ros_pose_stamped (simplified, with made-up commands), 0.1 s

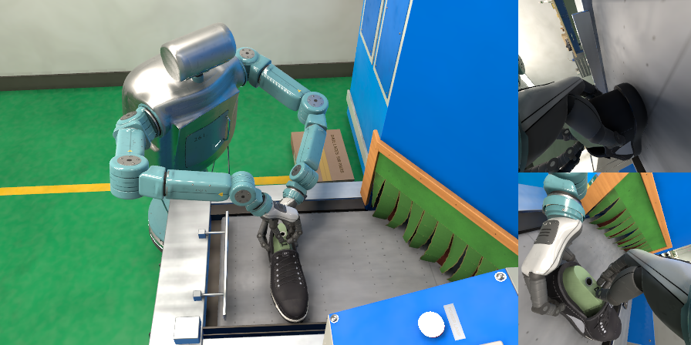R 685 -159 128, 18 -13 -97, 65 76 1, 6, tips 11 36 124, 20 56 125, 4 57 125. L 656 -150 52, 68 -54 -49, 62 79 0, 67, tips 15 0 124, 21 -81 125, 4 -82 125. Camera 1135 -699 1135, -49 49 -73, 73 69 -3
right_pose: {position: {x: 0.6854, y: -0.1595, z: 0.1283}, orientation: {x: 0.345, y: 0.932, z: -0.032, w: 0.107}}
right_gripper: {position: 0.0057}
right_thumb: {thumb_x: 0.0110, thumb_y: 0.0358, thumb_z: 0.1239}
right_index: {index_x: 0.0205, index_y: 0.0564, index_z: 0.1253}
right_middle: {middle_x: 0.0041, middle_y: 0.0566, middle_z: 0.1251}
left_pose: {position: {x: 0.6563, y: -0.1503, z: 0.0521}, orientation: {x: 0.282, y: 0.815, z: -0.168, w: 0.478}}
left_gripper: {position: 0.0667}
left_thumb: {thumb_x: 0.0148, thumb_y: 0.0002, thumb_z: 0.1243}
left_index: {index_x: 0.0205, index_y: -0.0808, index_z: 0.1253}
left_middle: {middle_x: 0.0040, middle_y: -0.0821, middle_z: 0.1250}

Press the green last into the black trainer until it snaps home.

right_pose: {position: {x: 0.6831, y: -0.1584, z: 0.1143}, orientation: {x: 0.343, y: 0.932, z: -0.037, w: 0.108}}
right_gripper: {position: 0.0053}
right_thumb: {thumb_x: 0.0165, thumb_y: 0.0373, thumb_z: 0.1249}
right_index: {index_x: 0.0211, index_y: 0.0571, index_z: 0.1254}
right_middle: {middle_x: 0.0041, middle_y: 0.0568, middle_z: 0.1252}
left_pose: {position: {x: 0.6572, y: -0.1507, z: 0.0503}, orientation: {x: 0.281, y: 0.816, z: -0.168, w: 0.477}}
left_gripper: {position: 0.0518}
left_thumb: {thumb_x: 0.0189, thumb_y: -0.0427, thumb_z: 0.1192}
left_index: {index_x: 0.0202, index_y: -0.0552, index_z: 0.1193}
left_middle: {middle_x: 0.0040, middle_y: -0.0715, middle_z: 0.1229}
